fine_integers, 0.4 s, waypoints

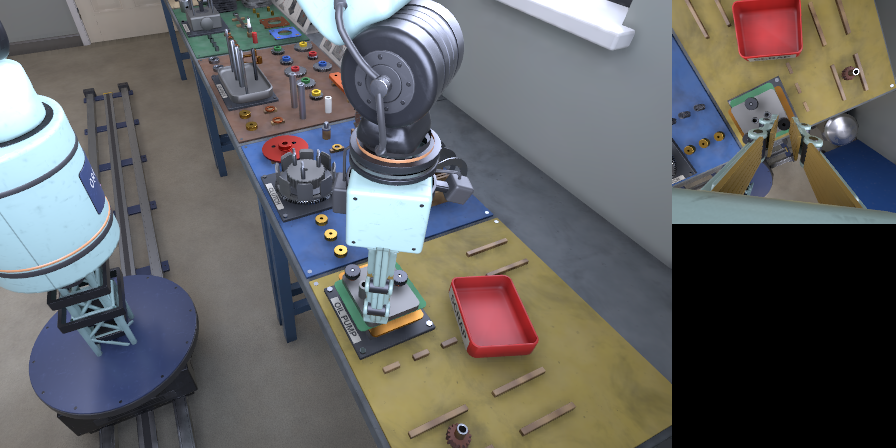R 541 -637 92, 0 0 -100, -54 -84 0, 23. Camera 344 -944 584, 29 66 -69, 92 -40 0
54135,-63707,9247,30146,-8834,26,2340

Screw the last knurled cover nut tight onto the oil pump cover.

54139,-63717,9063,30085,-9032,29,1878
